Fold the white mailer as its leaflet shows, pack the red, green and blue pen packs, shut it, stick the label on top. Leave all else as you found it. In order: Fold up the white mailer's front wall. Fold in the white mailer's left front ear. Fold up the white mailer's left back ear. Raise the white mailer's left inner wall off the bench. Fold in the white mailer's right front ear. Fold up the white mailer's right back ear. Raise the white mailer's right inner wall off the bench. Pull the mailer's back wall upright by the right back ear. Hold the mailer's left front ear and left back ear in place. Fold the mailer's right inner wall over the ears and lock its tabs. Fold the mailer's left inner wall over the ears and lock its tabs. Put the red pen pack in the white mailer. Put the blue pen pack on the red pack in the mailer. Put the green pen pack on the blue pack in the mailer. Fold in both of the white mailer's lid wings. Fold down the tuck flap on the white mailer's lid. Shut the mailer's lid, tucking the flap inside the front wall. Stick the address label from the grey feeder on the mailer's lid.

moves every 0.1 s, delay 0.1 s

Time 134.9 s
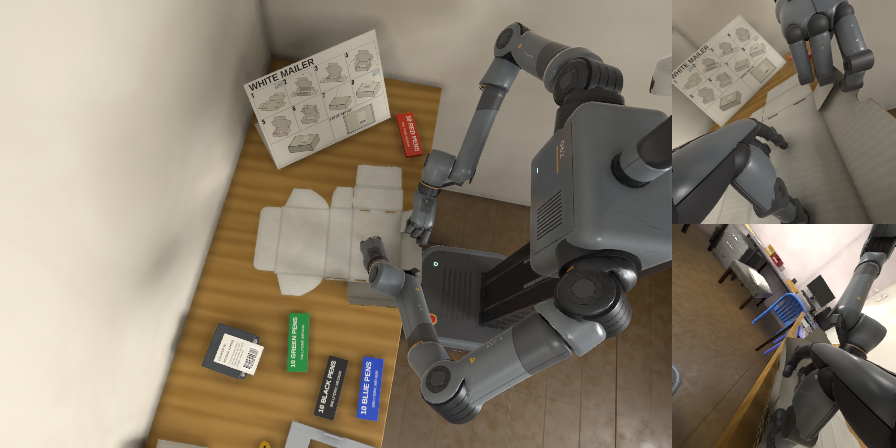C571 R554816355478596485487482402027t517517607i527576608m506544575r487540567e606729449 L526825335499600501523501403056t516503624i528406626m506456573r487459566e551724244

R478488508498500484500e447460500
R478486513499500488500e455457499
R482481519499501493500
R485478524
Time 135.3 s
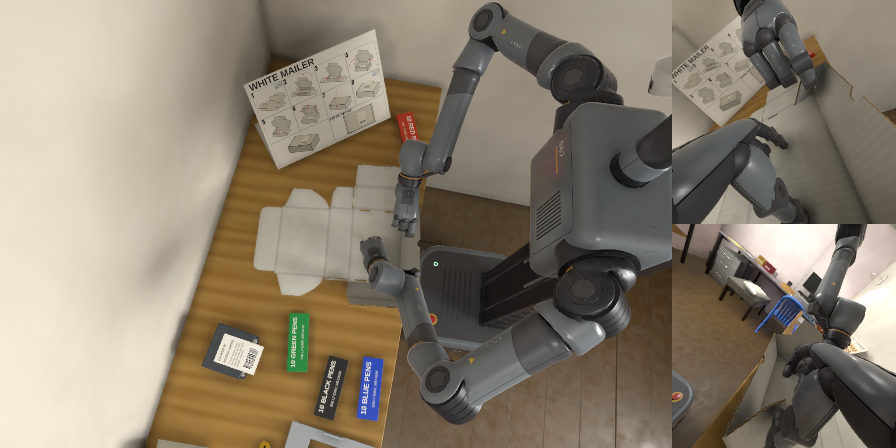C571 R546810359495598483484483403028t518516607i527576608m506544575r487540567e590712450 L526825335499600501523501403056t516504624i528406626m506456573r487459566e551724244

R487478525500500499500
R481487525t499500500
R468505525502501499500
R457518525502503498500
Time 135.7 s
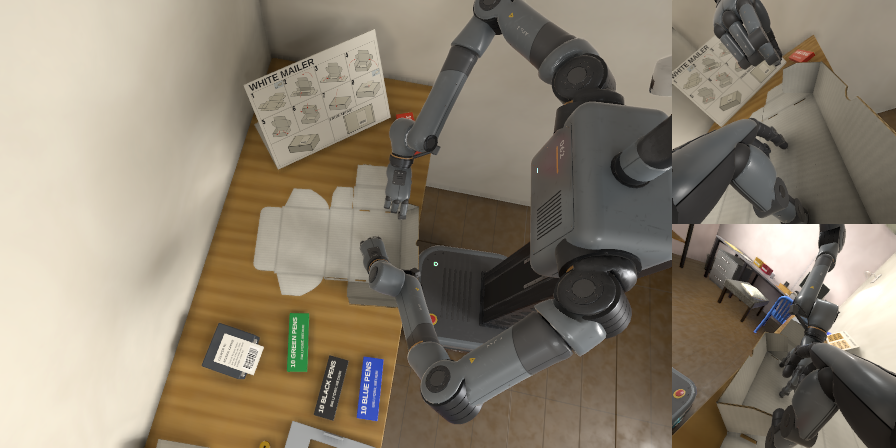C571 R541802369496598483483483403028t518516607i527576608m506544575r487540567e593707453 L526825335499600501523501403056t516504624i528406626m506456573r487459566e551724244

R453523525502503498500
R454524526502503499500e484520484
R455523526503503500500
R454522527503503500500
